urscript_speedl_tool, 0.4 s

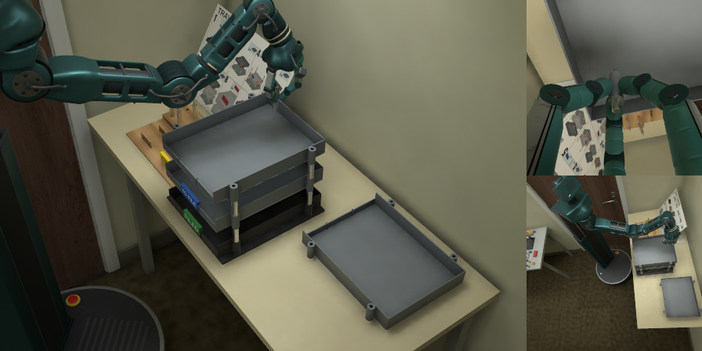R 34 1034 1395, -11 99 -4, -99 -10 8, 9, tips 0 -11 152, 12 7 152, -12 7 152. Base. Camera 1363, 0 68 73, 100 0 0

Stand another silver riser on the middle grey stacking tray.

speedl(in_tool([0.168, -0.165, 0.012, 0.15, -0.10, 0.20]), a=5)
rq_move(255)
set_thumb([0.000, 0.000, 0.000])
set_index([0.000, 0.000, 0.000])
set_middle([0.000, 0.000, 0.000])
set_base([0.000, 0.000, 0.000])
